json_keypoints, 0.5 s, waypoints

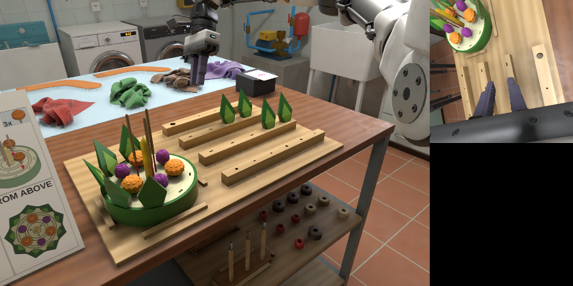R 819 -48 1020, -29 38 -88, 95 0 -31, 23. Base. Camera 153 367 1273, 71 -50 -50, -59 -81 -3
{"arm": {"points": [853.3, -93.6, 1125.8, 798.4, -47.7, 1027.1, 839.3, -47.6, 1013.7]}, "base": [0.0, 0.0, 0.000]}

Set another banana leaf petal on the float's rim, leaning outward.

{"arm": {"points": [864.8, -200.8, 1104.1, 809.9, -155.6, 1005.1, 850.9, -155.6, 991.8]}, "base": [0.1, 0.1, 0.000]}
